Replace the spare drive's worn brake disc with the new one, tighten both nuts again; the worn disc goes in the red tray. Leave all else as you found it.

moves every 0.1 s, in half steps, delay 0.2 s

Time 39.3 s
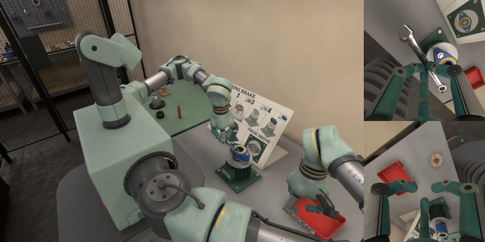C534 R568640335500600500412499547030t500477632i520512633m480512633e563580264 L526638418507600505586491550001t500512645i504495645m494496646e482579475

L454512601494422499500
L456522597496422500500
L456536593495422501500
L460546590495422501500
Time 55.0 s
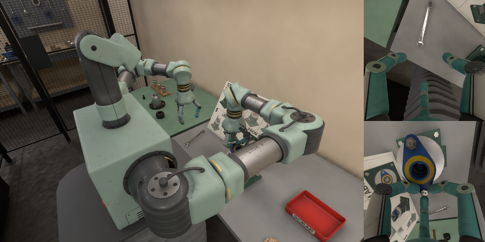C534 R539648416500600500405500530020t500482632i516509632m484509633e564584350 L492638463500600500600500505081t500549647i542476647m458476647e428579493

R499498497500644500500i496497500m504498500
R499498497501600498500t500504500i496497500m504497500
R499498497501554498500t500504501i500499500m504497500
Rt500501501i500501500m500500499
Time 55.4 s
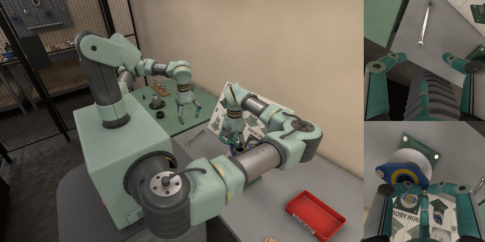C534 R539648416500600500472500596012t500486632i513507633m488507633e563592350 L492638463500600500600500505081t500549647i542476647m458476647e428579493

Rt500501498i495498497m503498497
Rt500503496i491496494m507496494
R499498497500498500500
R498498496500468500500i493496496
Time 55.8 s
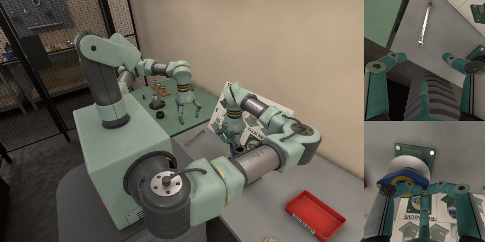C534 R539648416501600500486500599010t500488632i512507633m489506632e563592350 L492638463500600500600500505081t500549647i542476647m458476647e428579493

R498498496500420500500m506498497
R497498498500376500500
R499498497500354500500e500470504
R499498497500348500500t500504498i493497495m507497496
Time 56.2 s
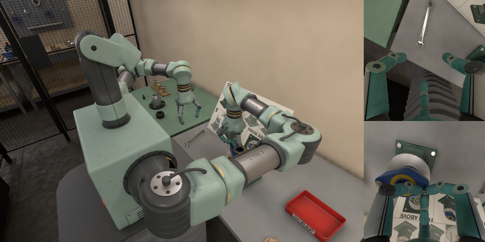C534 R539648416501600500462500592008t500488631i511506632m489506632e564589350 L492638463500600500600500505081t500549647i542476647m458476647e428579493

R499498497500346500500t500505497i492496494m508496495
R499498497500346500500i491496494m509496494
R499498497500346500500
R498498496500346500500
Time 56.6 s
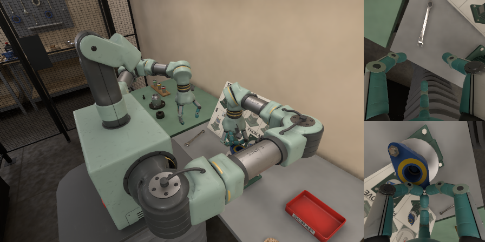C534 R539648417500600500405500530008t500488631i511505632m490506632e564584350 L492638463500600500600500505081t500549647i542476647m458476647e428580493

R498498496500346500500m508495494
R498498496500346500500
R499498497500346500500
R499498497501346498500
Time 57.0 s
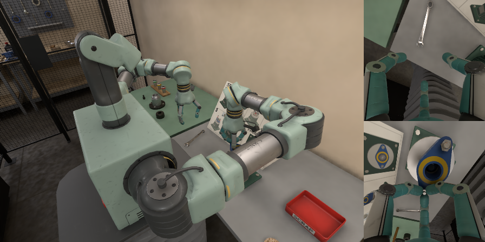C534 R539648417500600500411500455008t500488631i511505632m490506632e563579351 L492638463500600500600500505081t500549647i542476647m458476647e428580493

R499498497501346498500
R499498497501344498500
R499498497500344500500
R499498497500346500500
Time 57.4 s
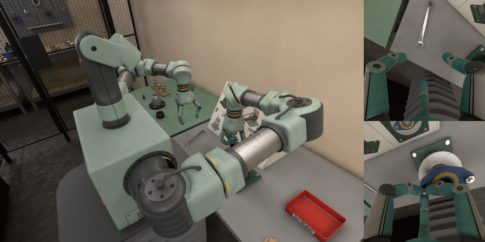C534 R539648417500600500479500402008t500488631i511505632m490506632e562574351 L492638463500600500600500505081t500549647i542476647m458476647e428580493

R499498497500346500500
R499498497500346500500
R499498497500346500500
R499498497500346500500
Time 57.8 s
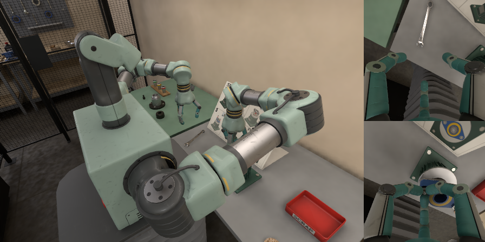C534 R539648416500600500563500422008t500488631i511505632m490506632e561569352 L492638463500600500600500505081t500549647i542476647m458476647e428580493

R499498497500346500500
R499498497500344500500
R499498497500346500500m507495495
R499498497500406500500t500502499i495498497m504498498
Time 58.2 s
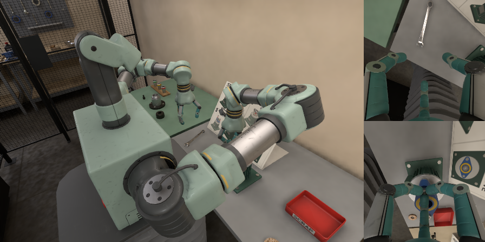C534 R539648416500600500599500511008t500488631i511505632m490506632e560565353 L492638463500600500600500505081t500549647i542476647m458476647e428580493

R499498497500504500500t500499500i500500501m500501500
R499498497500592500500t500498500i502501500m499501500
R499500497500638500500t500497500i503502500m497502500e506526501
R499500497500652500500t500496500i504503500m496502500
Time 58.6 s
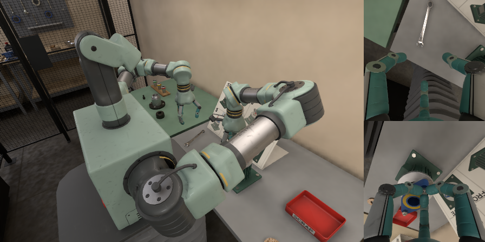C534 R539647416500600500587500550009t500488631i511505632m489506632e560565353 L492638463500600500600500505081t500549647i542476647m458476647e428580493

R499498497500654500500t500496500
R499498497501654498500t500498500m497501500
R498496496501654498500t500499500
R498498496501654498500t500499501i501501500
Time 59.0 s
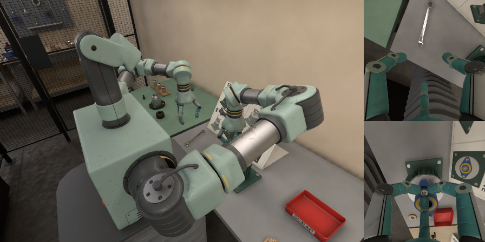C534 R539648417500600500594500467017t500483631i515508632m486509632e561568353 L492638463500600500600500505081t500549647i542476647m458476647e428579493

R498498496502654501500
R499498497502654501500t500499501
R499498497502654501500i500501500
R499498497500654500500
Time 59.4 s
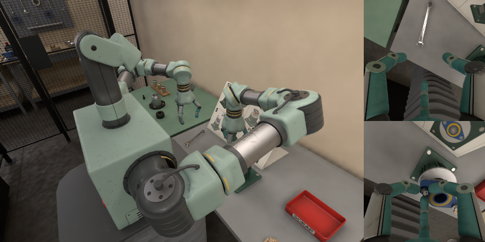C534 R539648417500600500534500406020t500482632i516509633m485509632e562572352 L492638463500600500600500505081t500549647i542476647m458476647e428579493

R499498497500656500500
R499496497500656500500
R498498496500656500500e505536496
R498498496500654500500
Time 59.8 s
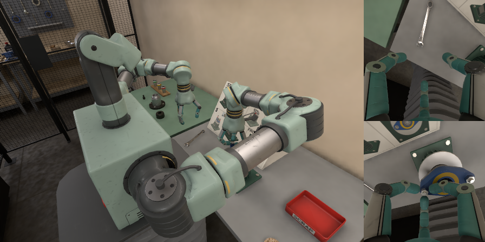C534 R539648417500600500448500415020t500482632i516509633m485509632e563576351 L492638463500600500600500505081t500549647i542476647m458476647e428579493

R499498495500654500500
R499496497500654500500
R499496497500654500500
R499498497500654500500
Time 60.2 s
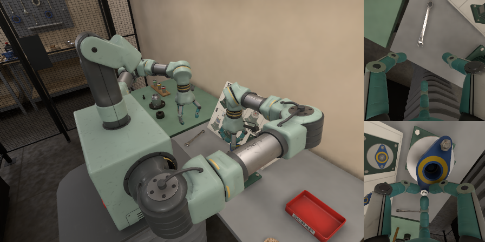C534 R539648417500600500401500487020t500482632i516509633m485509632e563581350 L492638463500600500600500505081t500549647i542476647m458476647e428580493

R499498497500654500500t500501500i499499500
R499498497500654500500t500505500i496497500m504498500e498550499
R498498496500654500500
R498498496502624501500t500505500i496498500
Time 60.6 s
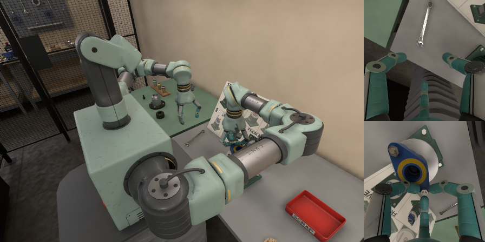C534 R539648417500600500427500569020t500482632i516509633m485509632e564587350 L492638463500600500600500505081t500549647i542476647m458476647e428580493

R498500496500576500500t500504500i495498500m504498500
Rt500499500i495498500m504498500
Rt500500499i499500500m500499500
R499498497t500503498i496498496m503497497
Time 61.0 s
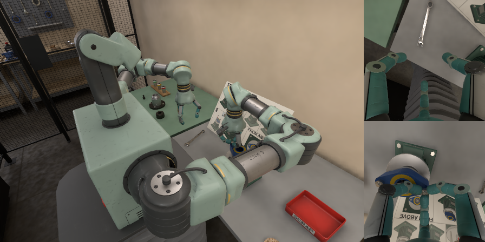C534 R539648416500600500482500598011t500487633i512507633m488507632e563593350 L492638463500600500600500505081t500549647i542476647m458476647e428579493

Rt500507496i493496493m507496494
R500498496501488498500t500508496i491494493m509495493
R499498497501446498500i492495494
R499496497500398500500t500506496
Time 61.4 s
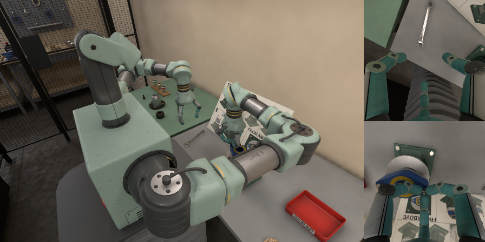C534 R539648417500600500486500599008t500488632i510506632m489506632e563593350 L492639463500600500600500505081t500549647i542476647m458476647e428579493

R499496497500362500500
R499496497500350500500
R499498497500346500500
R499498497500346500500
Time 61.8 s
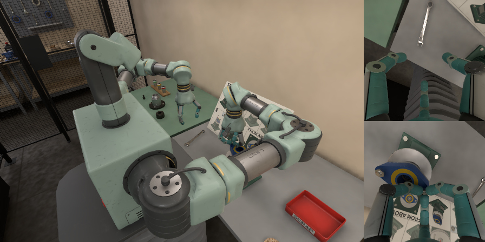C534 R539648417500600500444500583008t500488632i510506632m490506631e563589350 L492638463500600500600500505081t500549647i542476647m458476647e428579493

R499498497500346500500
R499498497500346500500
R499496497500346500500
R499496497500346500500
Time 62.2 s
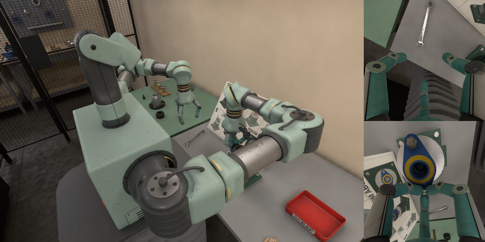C534 R539648416500600500400500509008t500488632i510506632m490506631e564582351 L492638463500600500600500505081t500549647i542476647m458476647e428579493

R499498497500346500500
R499498497500346500500
R499498497500344500500
R499496497500346500500
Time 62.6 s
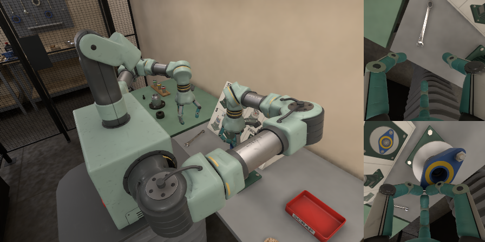C534 R539648417500600500430500428008t500488632i510506632m490506631e563576351 L492638463500600500600500505081t500549647i542476647m458476647e428579493

R499496497500346500500
R499496497500346500500
R499498497501344498500
R499498497500344500500
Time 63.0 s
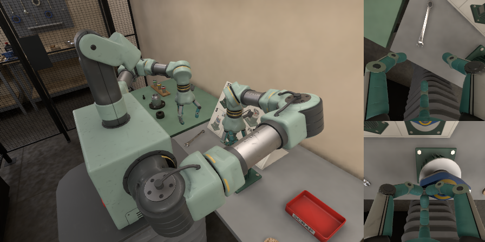C534 R539648417500600500523500403008t500488632i510506632m490506631e562570352 L492638463500600500600500505081t500549647i542476647m458476647e428579493

R499498497500346500500
R499498497500346500500
R499498497500346500500
R499498497500346500500
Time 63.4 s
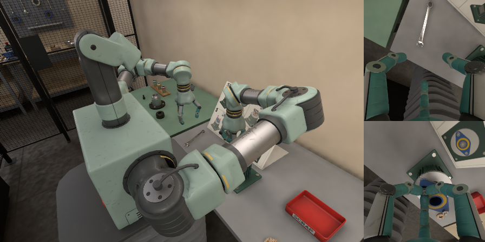C534 R539648417500600500590500457008t500488632i510506632m490506631e560567353 L492638463500600500600500505081t500549647i542476647m458476647e428579493

R499498497500346500500
R499496497500368500500t500504498i494497496m505496496
R499498497500454500500t500501499i498499499m502499499e500506500
R499498497500548500500t500499500i501500500m499501500
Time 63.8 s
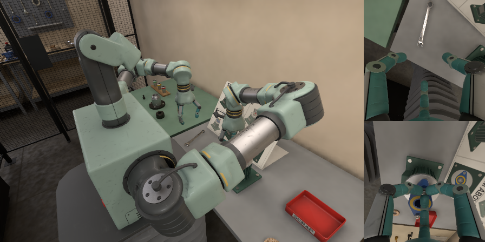C534 R539648417500600500595500533008t500488632i510506632m490506631e560565353 L492638463500600500600500505081t500549647i542476647m458476647e428579493

R499498497500620500500t500498500i502501500m498502500
R499498497502648501500t500497500i503502500m497502500
R499498497502654501500t500496500i504503500m496502500
R498498496502654501500m496501500
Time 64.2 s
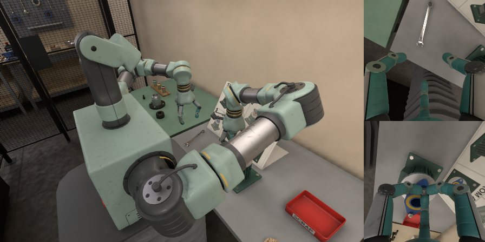C534 R539647417500600500595500532010t500487632i512506632m489507631e560565353 L492639463500600500600500505081t500549647i542476647m458476647e428580493

R498498496500654500500t500497500m498501500
R499498495500654500500
R500498496500654500500m499500501
R499496497500654500500
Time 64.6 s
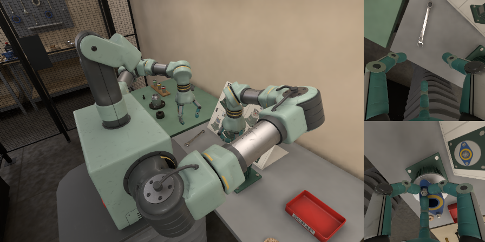C534 R539648417500600500585500447019t500483632i515508632m485509632e561568352 L492638463500600500600500505081t500549647i542476647m458476647e428580493

R499496497500654500500i501501501m499500501
R498498496500656500500e505530499
R499498497500656500500
R498498496500654500500
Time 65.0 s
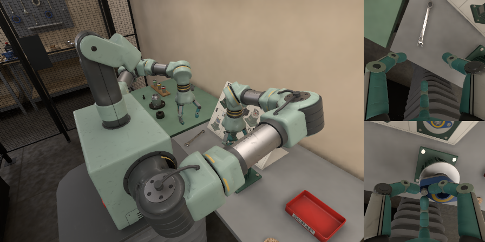C534 R539647417500600500512500401020t500482632i515509632m484509632e562571352 L492638463500600500600500505081t500549647i542476647m458476647e428580493

R499498497500654500500
R498498496500654500500
R499498497500654500500
R499498497501654498500e504540498
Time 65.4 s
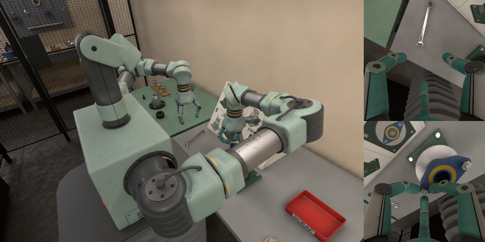C534 R539647417500600500431500428021t500482632i516509633m484509632e563576351 L492638463500600500600500505081t500549647i542476647m458476647e428580493

R499498497501654498500
R498498496500654500500
R499498497502654501500
R499498497502654501500t500505501i495497500m504498500
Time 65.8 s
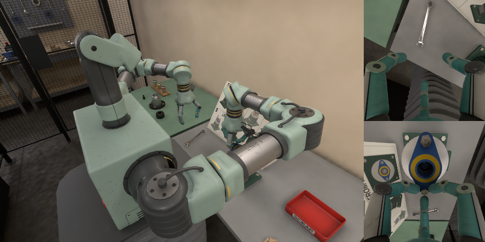C534 R539647417500600500402500520021t500482632i516509633m484509632e564583351 L492638463500600500600500505081t500549647i542476647m458476647e428579493

R499498497500654500500
R498496496500644500500m504498500
R498498496500602500500t500505500i495497500m504497500
Rt500500499i500500499m504497500
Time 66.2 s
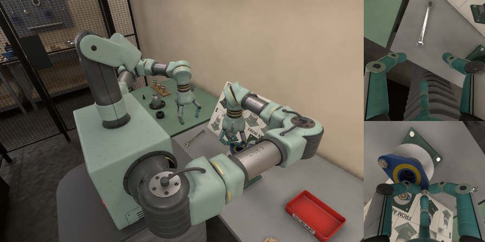C534 R539648417500600500444500583015t500485633i513508633m486508633e564588350 L492638463500600500600500505081t500549647i542476647m458476647e428579493

R499498497t500501499i497499498m502499499
Rt500503497i494497495m505497496
Rt500506496i492496494m506496494
Ri493496495
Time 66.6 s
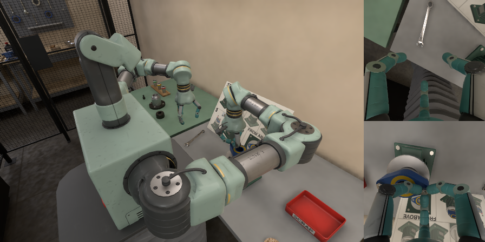C534 R539647417500600500485500599011t500486633i512507633m489507633e563591350 L492638463500600500600500505081t500549647i542476647m458476647e428579493

R499498497500468500500t500505497i493496496
R499496497500422500500
R499496497500376500500
R499496497500354500500m506496496
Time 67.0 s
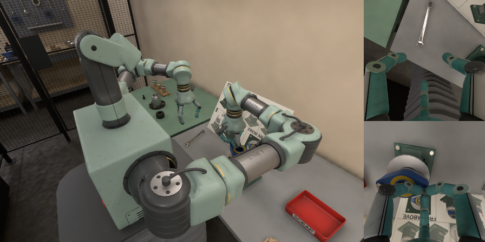C534 R539648417500600500477500597009t500487632i511506632m490506632e563590350 L492638463500600500600500505081t500549647i542476647m458476647e428579493

R499498497500348500500t500506497i493496495m507496495
R499498497500346500500t500506496i492495494m508495495
R499498497500346500500t500507496i491495493m509495494
R499498497500346500500
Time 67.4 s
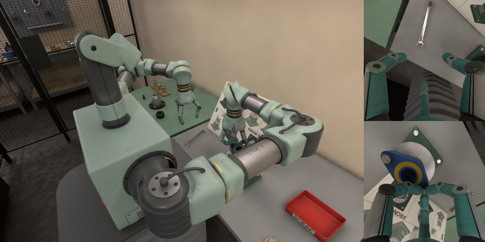C534 R539647417500600500414500551008t500488632i511506632m490506632e564583351 L492638463500600500600500505081t500549647i542476647m458476647e428579493

R499498497500346500500i490495493m508494494
R500496496500346500500m507494494
R500498496500346500500
R499498497500346500500
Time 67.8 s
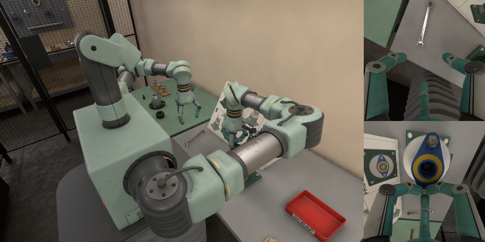C534 R539647417500600500403500476008t500488632i511505632m491507631e563579351 L492638463500600500600500505081t500549647i542476647m458476647e428579493

R499498497500346500500
R499498497500346500500
R499498497502344501500
R499498497500344500500
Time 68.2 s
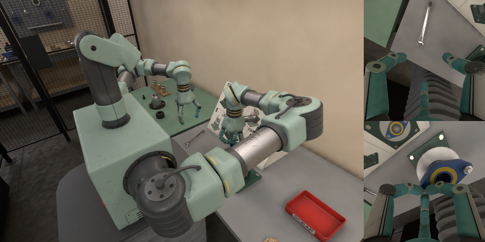C534 R539647417500600500468500405008t500488632i511505632m490507632e562572352 L492638463500600500600500505081t500549647i542476647m458476647e428579493

R499498497500346500500
R499498497501346498500
R499498497500346500500
R499498497500346500500
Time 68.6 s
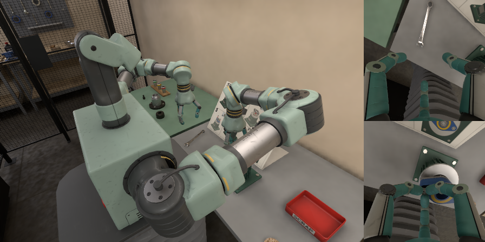C534 R539647416500600500554500416008t500488632i511505632m490507632e561568352 L492638463500600500600500505081t500549647i542476647m458476647e428579493

R499498497500346500500
R499498497500346500500
R499498497500344500500
R499498497500346500500t500506496i490496494m507493494
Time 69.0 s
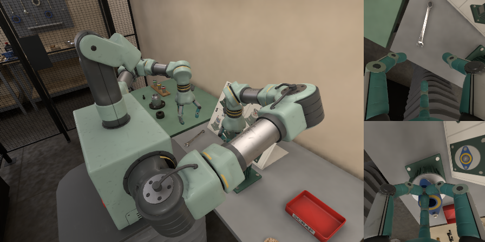C534 R539647416500600500599500489008t500488632i511505632m490507632e560565353 L492638463500600500600500505081t500549647i542476647m458476647e428579493

R499498497500408500500t500503498i495498497m503497497
R499498497500504500500t500499500i500500501m501500500e502510501
R499498497500592500500t500498500i502501500m499501500e504518500
R499500497500638500500t500497500i503502500m497502500
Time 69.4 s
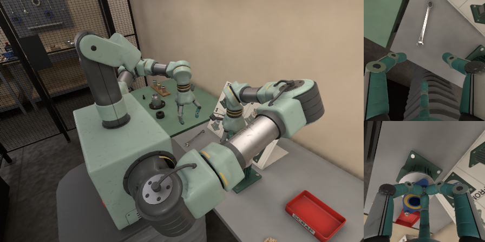C534 R539647417500600500582500557008t500488632i511505632m490506632e559563353 L492638463500600500600500505081t500549647i542476647m458476647e428579493

R499500497502650501500t500496500i503502499m496502500
R498498496502654501500t500496500i504503500m495502500
R498498496502654501500t500496500m495501500
R498496496500654500500t500498500m497501500
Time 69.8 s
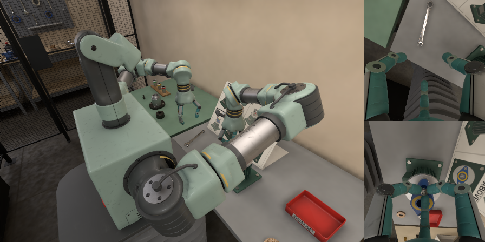C534 R539647417500600500599500489015t500484632i514507632m487509632e560567352 L492638463500600500600500505081t500549647i542476647m458476647e428579493

R499496497500654500500i501501500m499500501
R499496497500654500500
R499498497500656500500
R498498496500654500500
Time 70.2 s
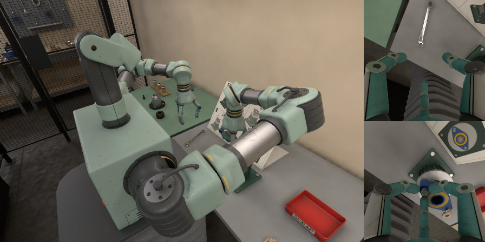C534 R539647417500600500563500422021t500481632i516509633m484510632e561569352 L492638463500600500600500505081t500549647i542476647m458476647e428579493

R499498497500654500500
R498498496500654500500e505534499
R499498497500654500500
R499498497500656500500
